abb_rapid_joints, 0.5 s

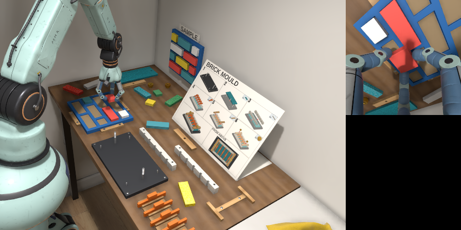R joints -34 32 111 -7 32 -76, 372 259 88, 0 0 -100, -43 90 0, 40, tips 0 -29 147, 21 12 145, -25 16 147. Torso joints 292. Base. Camera -111 -809 844, 50 64 -58, 83 -56 9
MoveAbsJ [-33.6,31.7,111.1,-7.0,31.7,-76.3], vmax, fine, tool0;
g_MoveTo 39.7;
Set_thumb [0.0,-28.9,147.2];
Set_index [21.3,12.2,145.4];
Set_middle [-25.2,16.5,147.1];
Set_torso [292.0];
Set_base [0.0,0.0,0.0];

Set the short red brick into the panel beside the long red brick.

MoveAbsJ [-32.2,29.0,128.3,-12.7,17.6,-75.5], vmax, fine, tool0;
g_MoveTo 24.9;
Set_thumb [0.0,-23.6,145.0];
Set_index [19.9,11.9,145.6];
Set_middle [-19.2,8.7,144.2];
Set_base [-0.1,-0.1,0.0];
